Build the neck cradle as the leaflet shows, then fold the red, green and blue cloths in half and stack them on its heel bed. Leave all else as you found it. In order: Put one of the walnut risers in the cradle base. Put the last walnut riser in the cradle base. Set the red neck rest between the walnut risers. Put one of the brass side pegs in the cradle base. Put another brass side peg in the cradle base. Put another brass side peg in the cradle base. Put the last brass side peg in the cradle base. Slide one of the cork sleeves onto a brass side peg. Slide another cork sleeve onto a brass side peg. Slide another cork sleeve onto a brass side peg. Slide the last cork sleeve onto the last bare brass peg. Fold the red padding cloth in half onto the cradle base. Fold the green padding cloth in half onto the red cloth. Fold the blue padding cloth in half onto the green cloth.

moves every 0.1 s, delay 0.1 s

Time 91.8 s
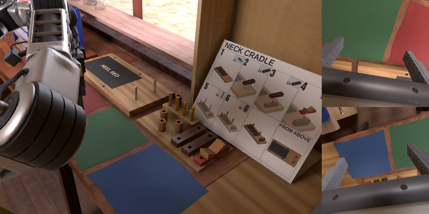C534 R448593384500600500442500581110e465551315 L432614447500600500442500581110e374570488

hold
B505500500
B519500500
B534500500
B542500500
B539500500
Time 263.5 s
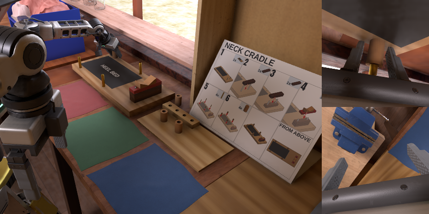C534 R452593338500600500507500600110e420550275 L443647585529582550413500549040e375593509

L496489494
L494481489
L493477485
L496476479500501500500
L501478473500502500500e485498494
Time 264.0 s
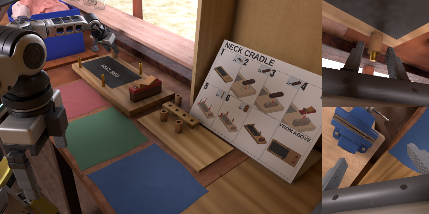C534 R451593338500600500507500600110e420550275 L441638578529582550413500550040e367592507

L507483468500503500500e489499495
L513488466500504500500e493499497
L516492465499504500500e496499498
L516492465499504500500
L515492465500504500500
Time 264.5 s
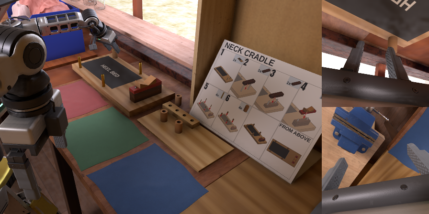C534 R452593338500600500507500600110e420550275 L447631560532582548417500555040e363591505

L515492465500504500500
L516492465499504500500
L516492465499504500500e506502503
L516492465500504500500
L516492465500504500500
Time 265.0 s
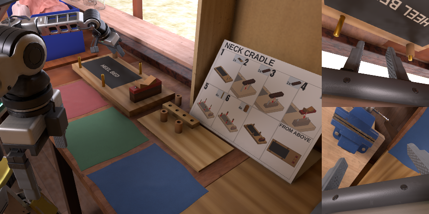C534 R452593338500600500507500600110e420550275 L455626541535582546421500561040e364590506

L518494465499504501500
L519496466499503500500
L520497467500503500500e518501507
L521497467500503500500e522502508
L521497467500503500500e525503508
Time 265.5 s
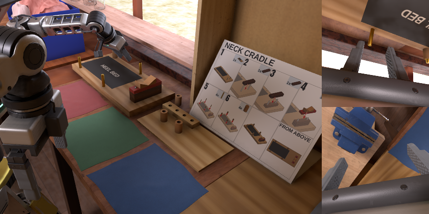C534 R451593338500600500507500600110e420550275 L464624524537582544424500565040e371590508

L521497467500503500500
L521498467
L521498467500502500500
L521497467500503500500
L521497467500503500500
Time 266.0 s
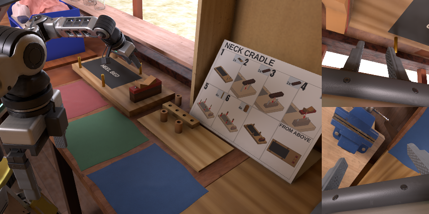C534 R452593338500600500507500600110e420550275 L475622506539582542427500569040e386590512

L521497467500503500500
L521498467500503500500
L521499467500503500500
L522500468499503500500
L522502468499503500500
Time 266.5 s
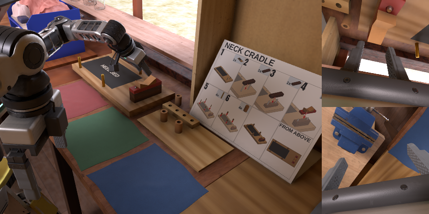C534 R452593338500600500507500600110e420550275 L486621488542582540431500573040e407591511

L522503467500503500500
L521503467500503500500
L521504468500503500500
L521509470500503500500e532501486
L520515472
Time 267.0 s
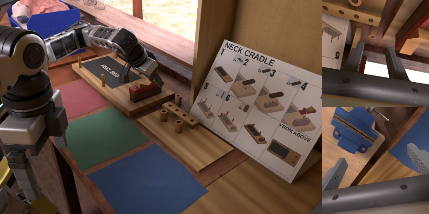C534 R452593338500600500507500600110e420550275 L499624469543582537435500576040e430593504

L516523478500502499500
L511531485500502500500
L507536491
L505537494500501500500
L503535497
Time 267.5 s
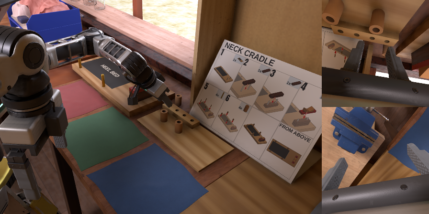C534 R452593338500600500507500600110e420550275 L504638461544582536437500578040e437597500

L501531499
L500524500
L500517500
L500509500
L500503500
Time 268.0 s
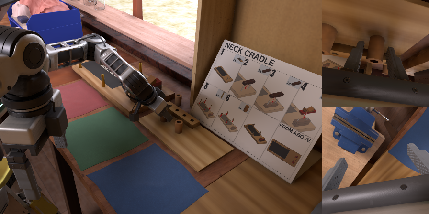C534 R452593338500600500507500600110e420550275 L505652461544582536437500578040e437602499

hold
hold
L499500500500500500460
hold
L500500500
hold
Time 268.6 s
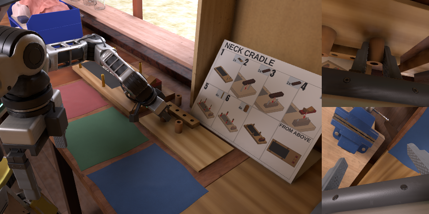C534 R452593338500600500507500600110e420550275 L505652461544582536437500578025e437602499

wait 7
L500499500
L500498500
L500497500
L500497500
L500497500
